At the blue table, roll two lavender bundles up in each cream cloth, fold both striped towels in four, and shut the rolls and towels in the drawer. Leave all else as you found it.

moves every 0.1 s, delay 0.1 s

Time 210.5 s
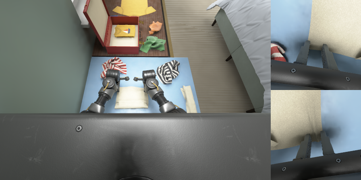C566 R518700343500600500501500600023e546632272 L463700344500600500499500400028e442633270 E500566

hold
hold
hold
R501502500500500500495 L500502500500500500496
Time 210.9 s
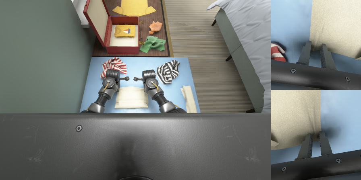C566 R518700343500600500501500600018e546632272 L463700344500600500499500400022e442633270 E500566

hold
R501502500500500500496 L500502500500500500494
hold
hold
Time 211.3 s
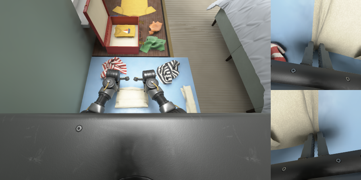C566 R518700343500600501500499600008e546632272 L463700344500600500499500400013e442633270 E500566

hold
R500502500500500500497 L499502500500500500497
L499502500500500500506
R501502500500500500505
